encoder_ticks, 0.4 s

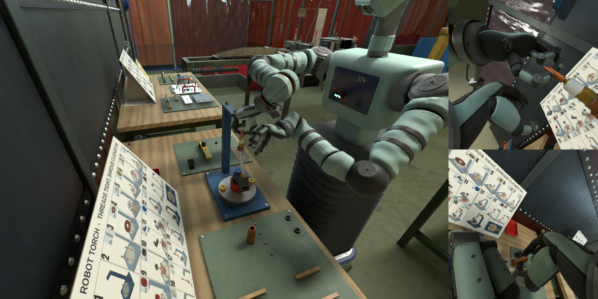R joints 93 20 -71 84 106 -141 164, 523 9 285, 3 -5 -100, 81 -58 5, 2, tips 15 27 90, 16 47 92, 5 38 53. L joints 56 26 -68 111 24 -152 144, 515 98 284, 75 37 -55, -49 -25 -84, 35, tips 13 -16 105, 20 -63 105, 5 -63 105. Torso joints 287. Base. Camera 781 569 624, -28 -79 -55, -95 32 1
3101,2276,1243,2998,3255,446,3914,2,15,27,90,16,47,92,5,38,53,2689,2347,1278,3313,2316,317,3684,35,13,-16,105,20,-63,105,5,-63,105,287,0,0,2048

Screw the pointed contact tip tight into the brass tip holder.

2975,2338,1381,3129,3012,651,3431,8,15,24,90,15,51,91,5,37,53,2690,2346,1280,3314,2316,315,3683,35,13,-15,105,20,-63,105,5,-63,105,286,0,0,2048
